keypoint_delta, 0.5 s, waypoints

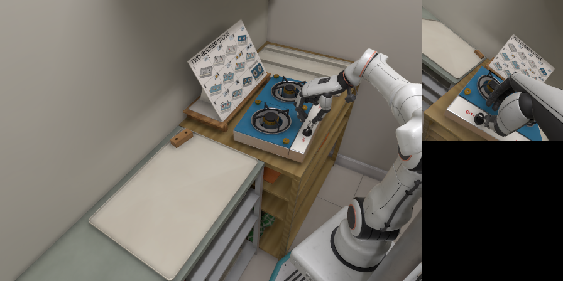R 310 792 874, -4 100 2, -85 -4 53, 20, tips 21 46 176, 34 87 178, 9 87 178, -14 57 93, -30 55 84. Base. Camera 942, -6 71 70, 100 8 0

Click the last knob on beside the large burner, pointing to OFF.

R500461500500499499500499499t500500500i500500500m500500500r500500501l500500500 B500500500
